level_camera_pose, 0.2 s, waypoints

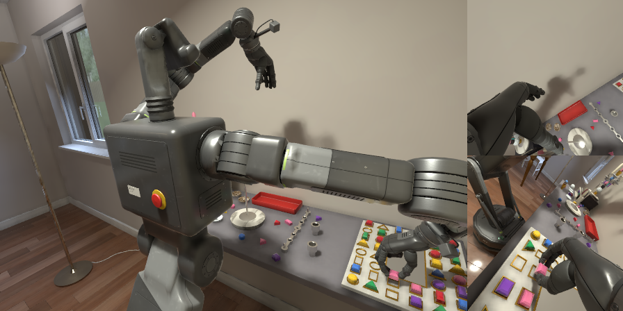R 410 554 548, 0 100 0, -81 -1 58, 17, tips 15 31 124, 24 64 125, 7 63 125, -10 43 56, -22 42 51. L 116 17 900, 0 100 0, -58 0 -81, 96, tips 15 12 123, 21 -106 124, 4 -106 125, -13 -107 122, -28 -104 102. Base. Camera 608, -3 29 96, 100 9 0
R603639387500600500419499558017t500500500i500500500m500500500r500500500l500500500 L529504475500600500442500419096t500500500i500500500m500500500r500500500l500500500 B500500500

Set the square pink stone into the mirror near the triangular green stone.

R603641387500600500418500557003t501513496i499494498m500494498r500499500
